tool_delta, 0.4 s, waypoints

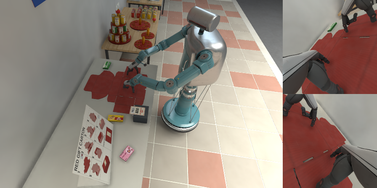R -49 1109 1258, 0 100 0, -97 0 -24, 62, tips 15 -5 124, 15 99 125, 6 43 74. L -77 1109 1036, 0 100 0, 87 0 -50, 61, tips 15 5 124, 15 -99 125, 6 -44 74. Base. Camera 1912, 3 75 66, 100 -4 0

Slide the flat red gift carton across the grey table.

R501500514500500500499t500500500i500500500m500500500 L500500512500500500499t500500500i500500500m500500500
